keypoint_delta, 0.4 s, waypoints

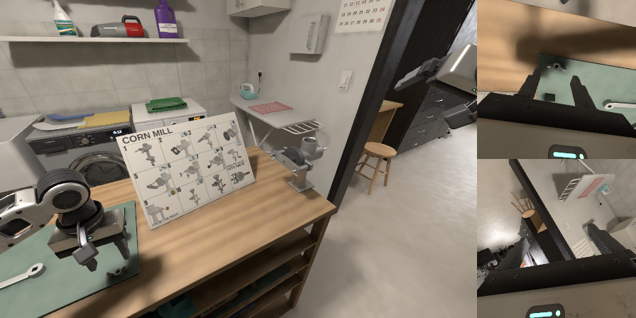R 396 90 385, 21 47 86, -86 -33 39, 110. L -298 418 236, 0 100 0, -91 0 -41, 56. Base. Head 14 32. Camera 1354, 0 53 85, 100 0 0

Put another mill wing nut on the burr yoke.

R500500500 L499543500503501499502500500 B500500500 E499500
